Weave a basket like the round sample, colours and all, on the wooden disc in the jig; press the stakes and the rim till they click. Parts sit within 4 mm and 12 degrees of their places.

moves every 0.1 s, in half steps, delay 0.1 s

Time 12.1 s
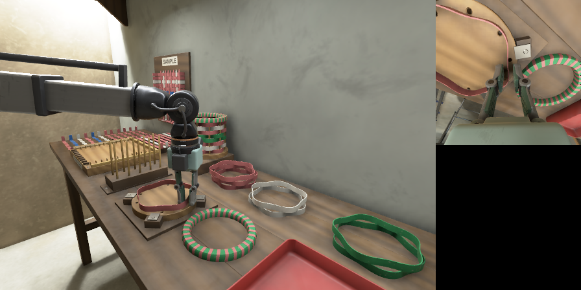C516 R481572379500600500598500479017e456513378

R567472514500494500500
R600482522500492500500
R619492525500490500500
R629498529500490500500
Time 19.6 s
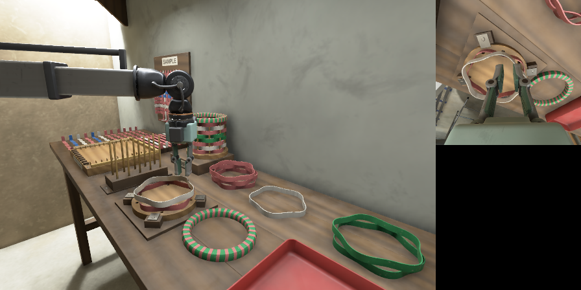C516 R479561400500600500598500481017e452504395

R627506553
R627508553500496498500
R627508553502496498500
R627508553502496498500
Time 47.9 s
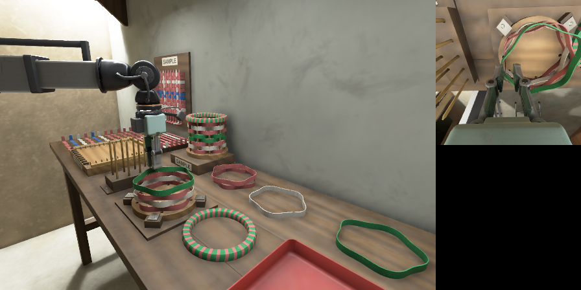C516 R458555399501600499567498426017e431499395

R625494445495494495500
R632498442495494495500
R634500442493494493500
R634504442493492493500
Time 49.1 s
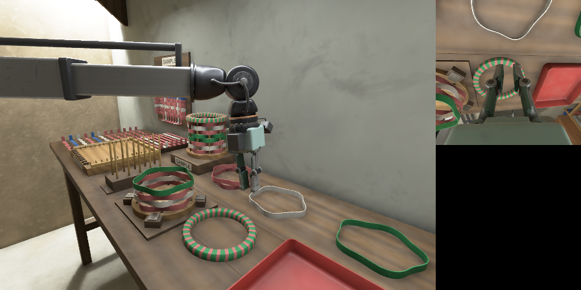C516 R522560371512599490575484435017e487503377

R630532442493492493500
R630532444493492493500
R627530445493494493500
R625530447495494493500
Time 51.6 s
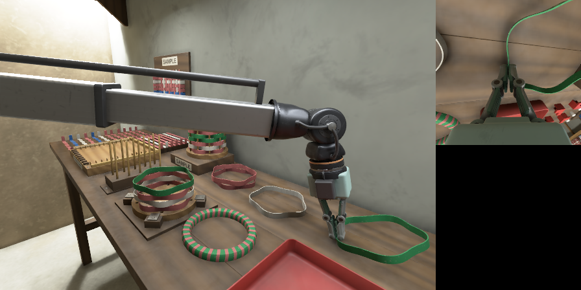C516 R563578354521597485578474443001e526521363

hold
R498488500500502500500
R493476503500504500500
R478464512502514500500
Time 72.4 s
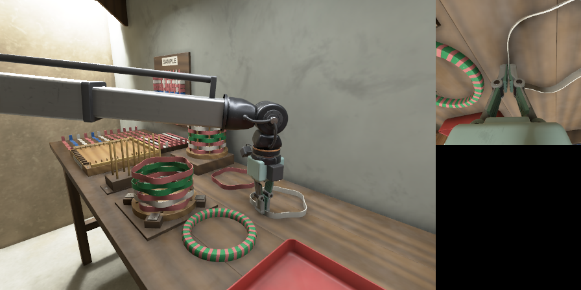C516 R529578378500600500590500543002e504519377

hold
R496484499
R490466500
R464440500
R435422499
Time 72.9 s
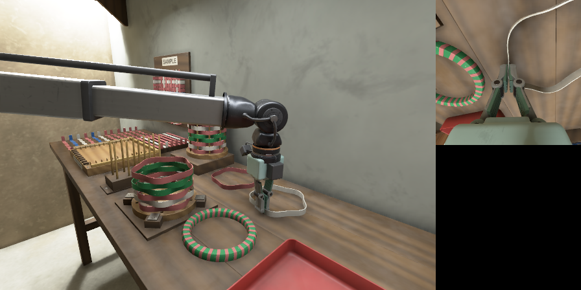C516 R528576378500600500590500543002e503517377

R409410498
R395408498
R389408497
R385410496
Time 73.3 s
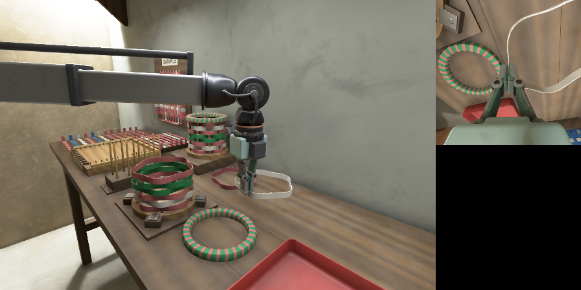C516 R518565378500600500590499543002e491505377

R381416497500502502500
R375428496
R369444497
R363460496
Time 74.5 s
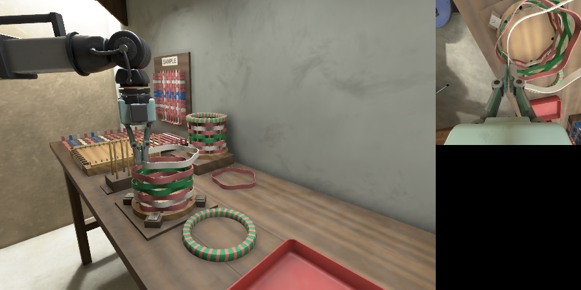C516 R455545376500600500591500542001e430489375

hold
hold
R500502500
hold
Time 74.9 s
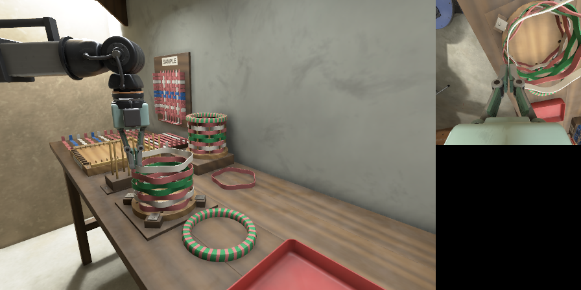C516 R452547376500600500591500542001e428491375

hold
R500506500
R500510500500498500500
R500512500
R500510500500498500511
hold
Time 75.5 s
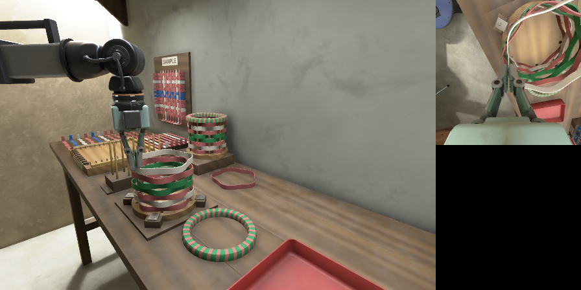C516 R452548376500600500591500542001e428492375

hold
hold
hold
hold
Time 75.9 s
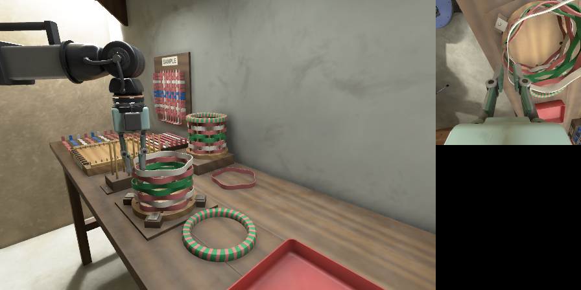C516 R452549376500600500590500543017e428493375

R502486500
R507470505
R529454521
R554448542500498500500
R580456563500496500500
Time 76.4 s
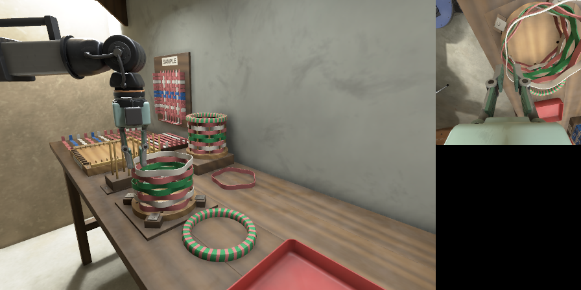C516 R454545377500600500590500543017e429490375

R596468576
R603482581500496500500
R607494584500496500500
R605510584500494500500
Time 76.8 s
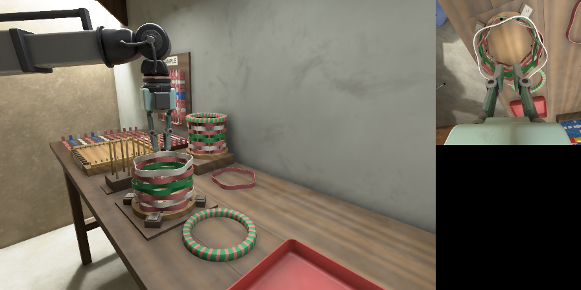C516 R468539388500600500590500545017e443484385

R603528581
R596550576500494498500
R587572568
R577592560500496498500
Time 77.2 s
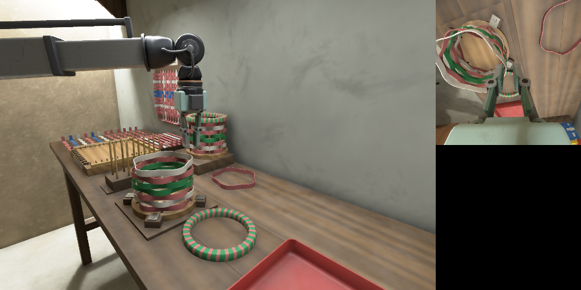C516 R485543401499600500588501547017e460487397

R566604552500496500500
R557608545500496500500
R550602539500496500500
R539582529500496498500
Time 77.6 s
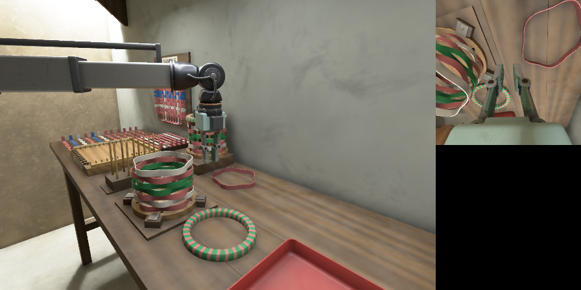C516 R496558410500600499587501549017e472501406

R529560521
R516532513
hold
hold
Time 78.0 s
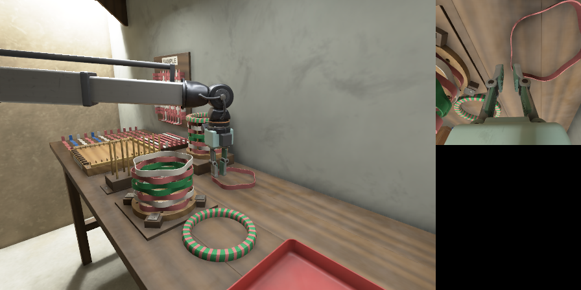C516 R502570414500600500586500551017e477511409

R500502500
hold
hold
hold
R504510501
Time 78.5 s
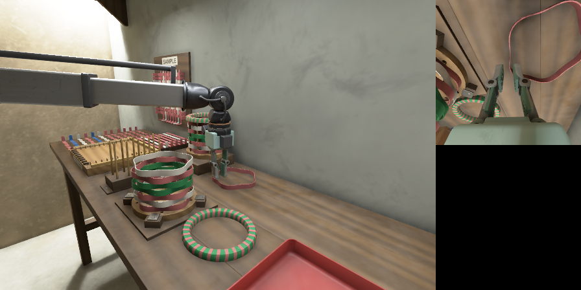C516 R502571415500600500586500551017e477512410

R506520501
R506534501
R506538501
R504534501
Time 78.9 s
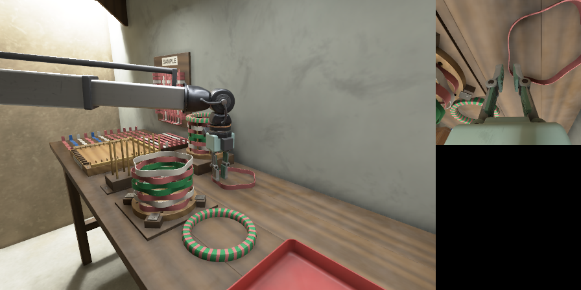C516 R503573415500600500586500551017e478514410

R502526500
hold
hold
R500502500
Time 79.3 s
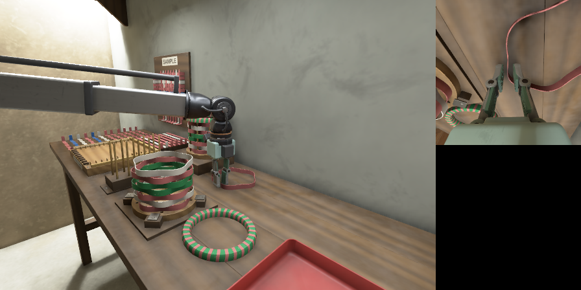C516 R503578415500600500586500551017e479518410

R500502500500500500483
hold
hold
hold
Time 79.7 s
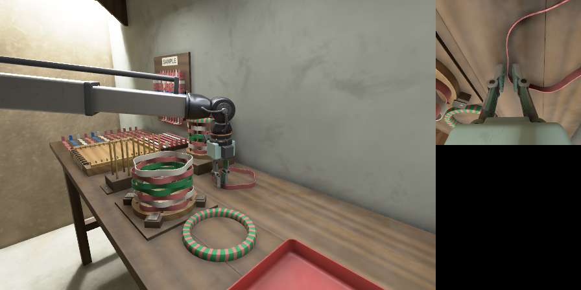C516 R503578415500600500586500551014e479519410

hold
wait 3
R500480500500498500500
R500458500500496500500
R496420497500490500500
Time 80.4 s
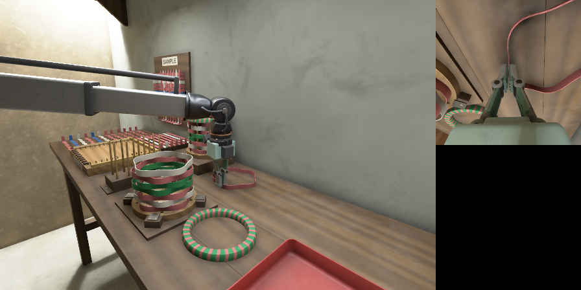C516 R503578415500600500586500551002e479518410

R493392495500486502500
R490370488500482502500
R481364480500478502500
R467372466500472500500
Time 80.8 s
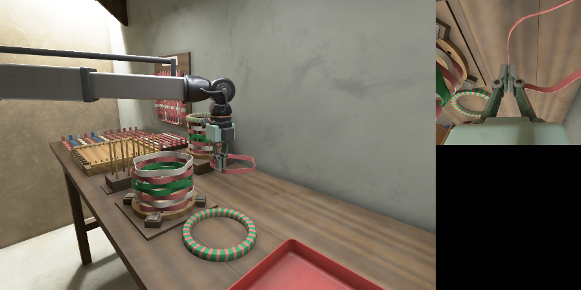C516 R502563414500600500582500557002e478505409

R450386449500468500500
R432420427500468500500
R416456410500470500500
R406482400500472500500
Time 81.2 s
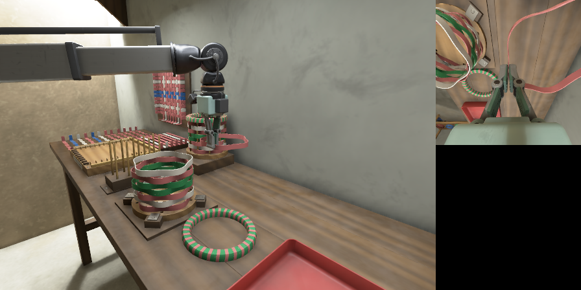C516 R496543407500600500572500569002e471488402

R403496395500474500500
R403498394500476500500
R403500394500478502500
R404500398500478502500
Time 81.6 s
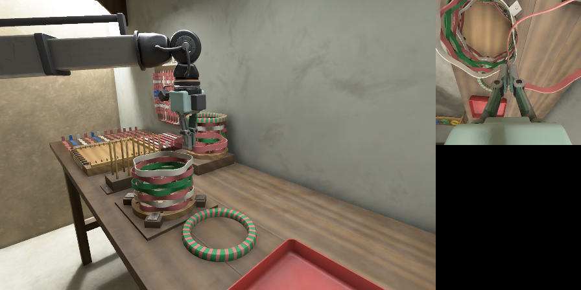C516 R480541390500600500560500580002e455486387

R409500405500480502500
R426500422500484500500
R447500444500488500500
R471508468
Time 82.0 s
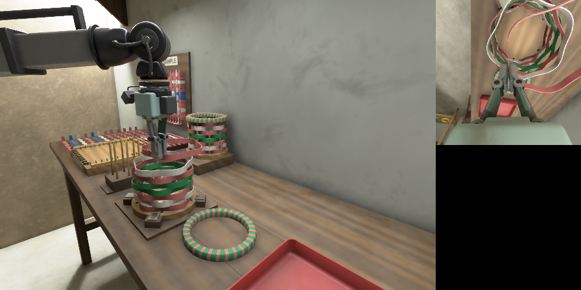C516 R467541376500600500552500586002e440486373

R486516485
R497516495
hold
hold
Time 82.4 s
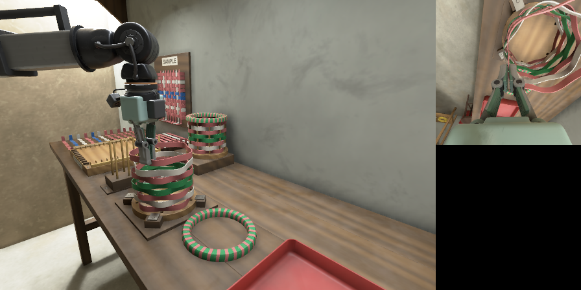C516 R462543370500600500548500588002e437488370

hold
R500506500498498500500
R500512498
R500514500
R500512500500500498511
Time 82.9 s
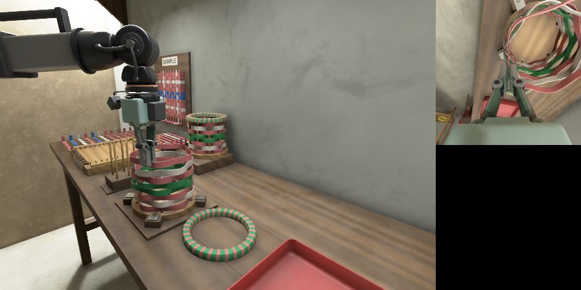C516 R462544370500600500548500588002e437489370

R500506500
R500502500500500500500
hold
hold
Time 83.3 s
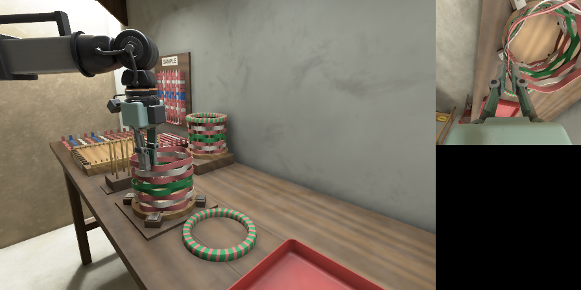C516 R462545370501600500548500588017e436490370

hold
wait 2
R500478500
R500458502500500500503
R495456515500504500500
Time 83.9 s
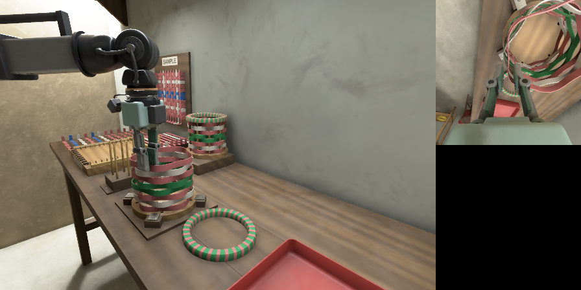C516 R462545370500600499548501588017e437489370

R492472535500512500500
R482486566500522500500
R475490595500530500500
R469490616500538500500
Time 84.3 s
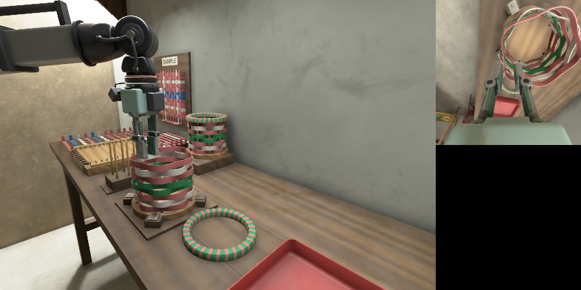C516 R461539373500600499551500586020e436484374

R468490626500540500500
R465490630500542500500
R465488630502542500500
R465488630502542500500
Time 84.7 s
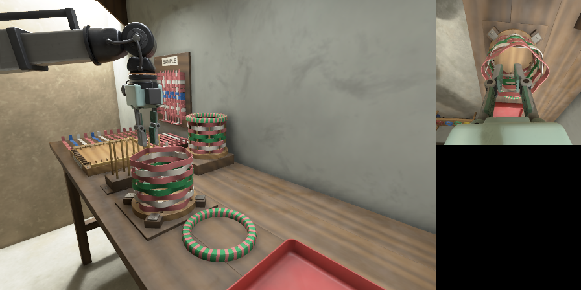C516 R455538394500600499569501572020e431483391

R465488630502542500500
R468490626502540500500
R469490616502538500500
R476492591502530500500
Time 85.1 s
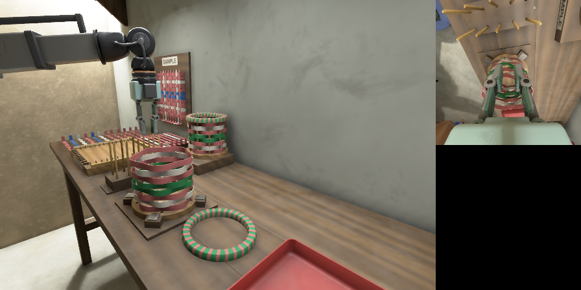C516 R450536416500600499584500554020e426482409

R482496566502522500500
R489498537
R495500517500506500500
R499500506
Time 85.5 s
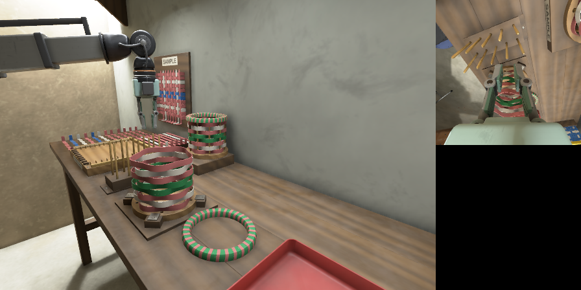C516 R446535428500600500591500541020e423481419

hold
hold
R498514498
R496530497
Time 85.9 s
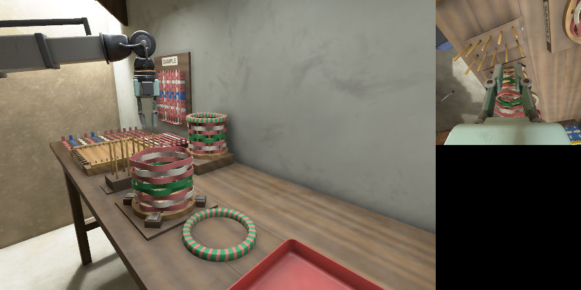C516 R446535429500600500592500540020e423481420

R494548497
R494554499
R496548499
R498536500
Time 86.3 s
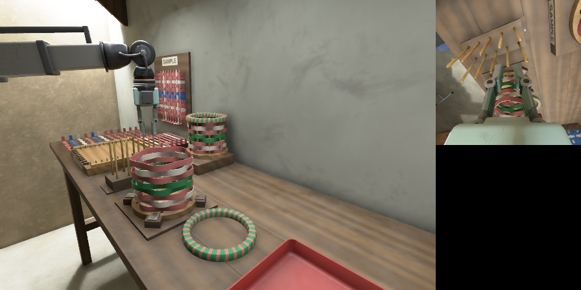C516 R446542429500600500592500540020e422486420

R500520500
hold
hold
R500500500500500500480
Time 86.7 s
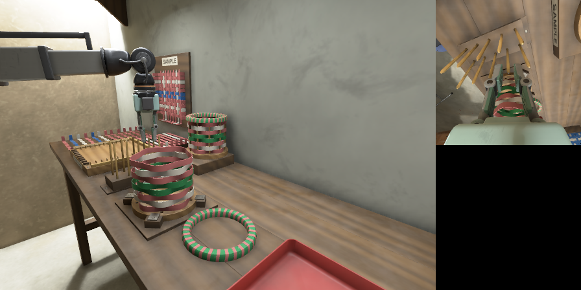C516 R445545429500600500592500540020e422490420

hold
R500500500
hold
hold
hold
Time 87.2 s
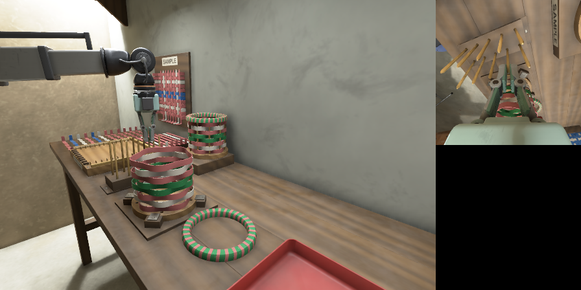C516 R445545429500600500592500540005e422490420

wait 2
R500482500
R502460498
R507424493
R514394488
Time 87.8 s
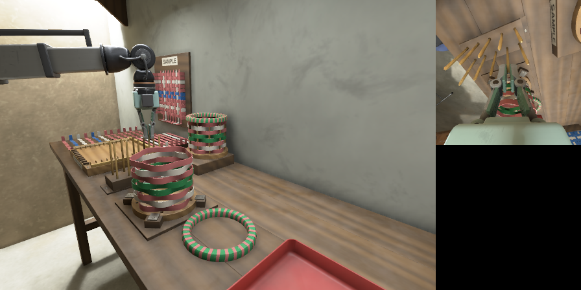C516 R446542429500600500592500540005e422488420

R522374480
R529368473
R540374460
R554384449
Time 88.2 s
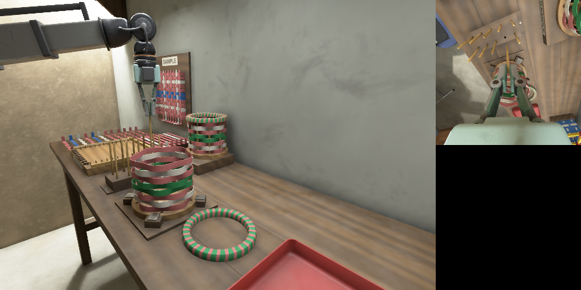C516 R448525426500600500592500540005e425472418

R570406435
R585430422
R597458412
R602480406500500500500
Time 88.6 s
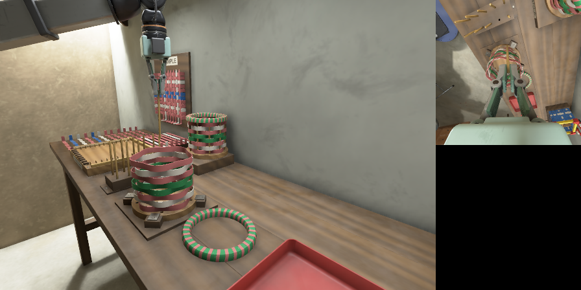C516 R461507415500600500592500540005e435458410

R600492406
R595498411
R576500428
R556502449
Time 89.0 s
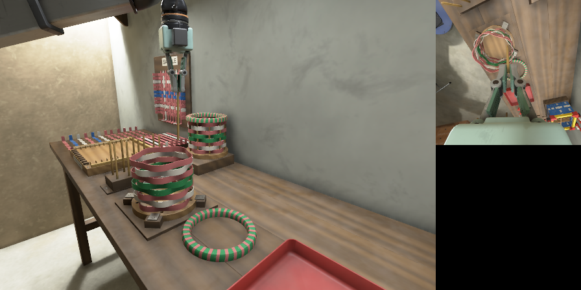C516 R477505400500600500592500540005e451455397

R532510471
R515516486
R505516495
hold
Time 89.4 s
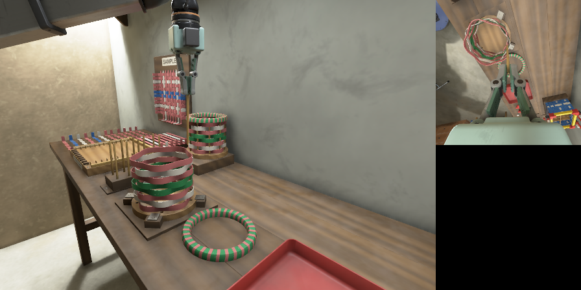C516 R482507395500600500592500540005e458456391

hold
hold
hold
R498502502499500496500
R498506502497500493500
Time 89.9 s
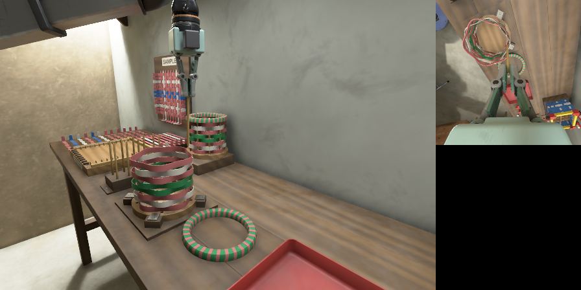C516 R482508395500600500592500540005e458457391

R498512502497500493500
R500520500497500495500
R502534500
R500548500
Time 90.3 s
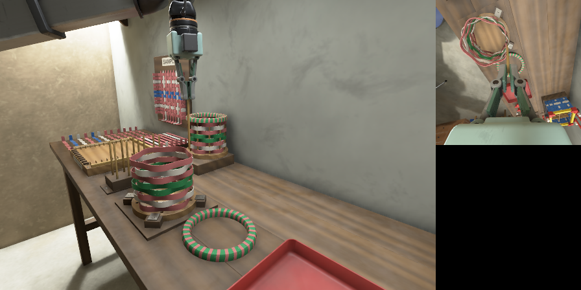C516 R482510395503600498592498540005e456458392

R500562500
R500570500
R500572500
R500572500
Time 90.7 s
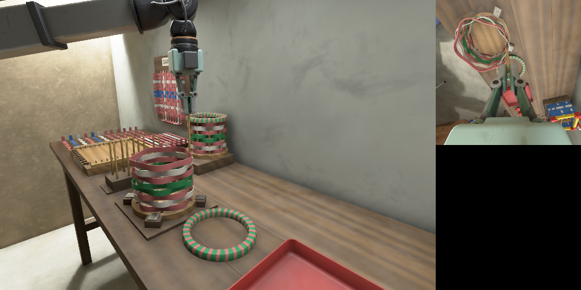C516 R482520395503600498592498540005e456466392

R500574500
R500572500
R500572500
R500566500
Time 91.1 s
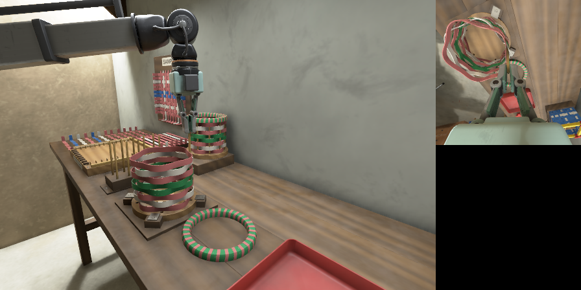C516 R482532395503600498592498540005e456477392

R500556500
R500542500
R500526500
hold
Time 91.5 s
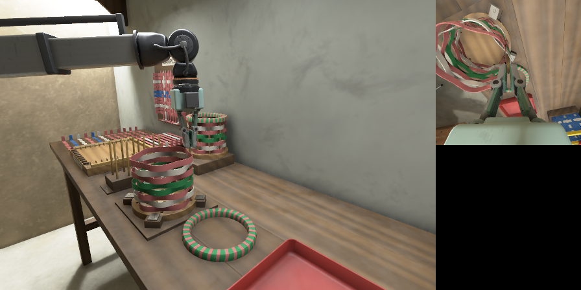C516 R482541395503600498592498540005e455485392

hold
hold
hold
R500500500500500500510
R500500500500500500507
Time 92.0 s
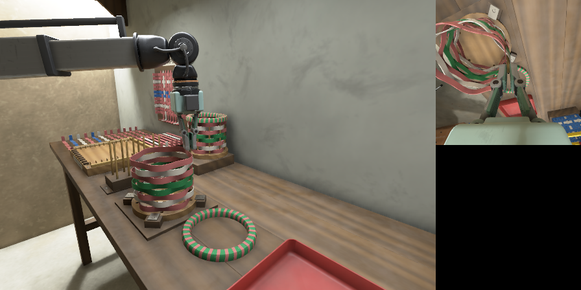C516 R482542395503600498592498540005e455486392

hold
hold
R500492500502500502500
R500478500503500505500
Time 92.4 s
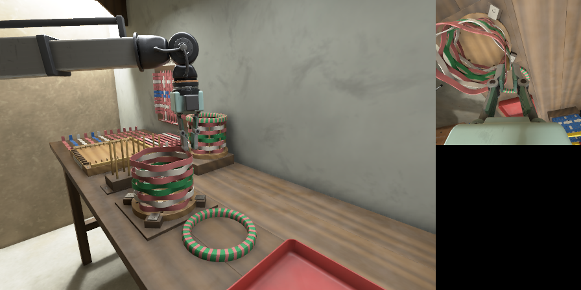C516 R482542395503600498592498540013e455486392

R500472500505500507500
R500476500
hold
hold
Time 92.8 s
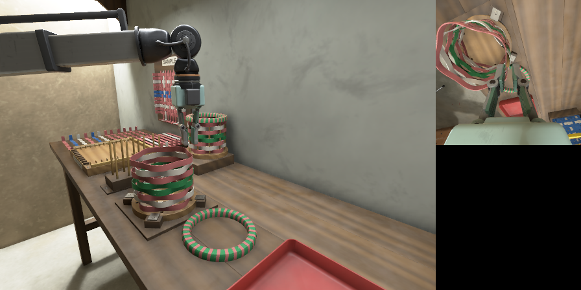C516 R482538395501600500592499540013e457483391

hold
R500500500500500500487
hold
hold
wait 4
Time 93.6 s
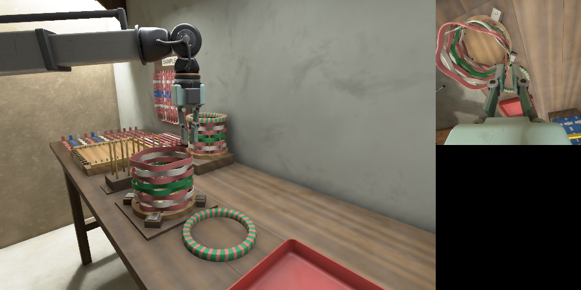C516 R482538395500600500592500540013e457483391

hold
R500502500
R500512500
R500522500
